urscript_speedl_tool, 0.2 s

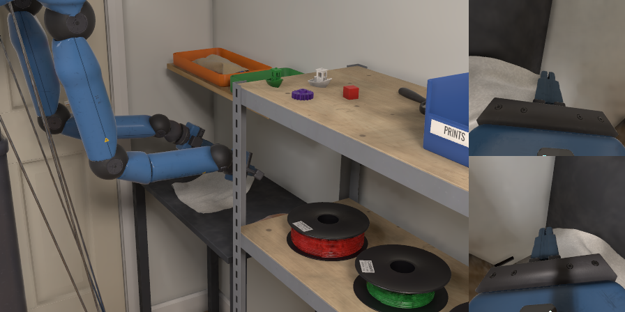R 52 782 1884, 43 50 75, -24 87 -44, 1. L -73 784 2093, 74 50 44, 43 -86 26, 2. Base. Camera 899, 0 36 93, 100 0 0

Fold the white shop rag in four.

speedl(in_tool([0.000, 0.000, 0.000, 0.00, 0.00, 0.00]), a=5) # right
rq_move(255) # right
speedl(in_tool([0.000, 0.000, 0.000, 0.00, 0.00, 0.00]), a=5) # left
rq_move(255) # left
set_base([0.000, 0.000, 0.00])
